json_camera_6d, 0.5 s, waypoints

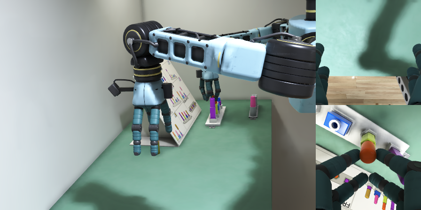R 217 -32 1736, 8 95 29, 28 26 -93, 16, tips 18 -16 130, 19 16 131, -19 8 127, -19 -8 128. L -9 72 927, 8 95 29, 25 -30 92, 112, tips 19 66 131, 19 -66 131, -19 -66 131, -19 66 131. Base. Camera 582, -8 -95 -29
{"right": {"position": [0.217, -0.032, 1.736], "rotation": [0.956, -0.159, 0.245, 0.280, 0.255, -0.926], "gripper": 0.016, "thumb": [0.018, -0.016, 0.130], "index": [0.019, 0.016, 0.131], "middle": [-0.019, 0.008, 0.127], "ring": [-0.019, -0.008, 0.128]}, "left": {"position": [-0.009, 0.072, 0.927], "rotation": [-0.964, 0.006, 0.266, 0.252, -0.297, 0.921], "gripper": 0.112, "thumb": [0.019, 0.066, 0.131], "index": [0.019, -0.066, 0.131], "middle": [-0.019, -0.066, 0.131], "ring": [-0.019, 0.066, 0.131]}, "base": [0.000, 0.000, 0.000]}

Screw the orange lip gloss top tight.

{"right": {"position": [0.216, -0.031, 1.740], "rotation": [0.995, -0.097, 0.037, 0.063, 0.283, -0.957], "gripper": 0.001, "thumb": [0.018, -0.004, 0.126], "index": [0.019, -0.002, 0.124], "middle": [-0.019, 0.000, 0.124], "ring": [-0.019, 0.001, 0.125]}, "left": {"position": [-0.009, 0.073, 0.926], "rotation": [-0.964, 0.006, 0.266, 0.252, -0.299, 0.920], "gripper": 0.112, "thumb": [0.019, 0.066, 0.131], "index": [0.019, -0.066, 0.131], "middle": [-0.019, -0.066, 0.131], "ring": [-0.019, 0.066, 0.131]}, "base": [0.000, 0.000, 0.000]}
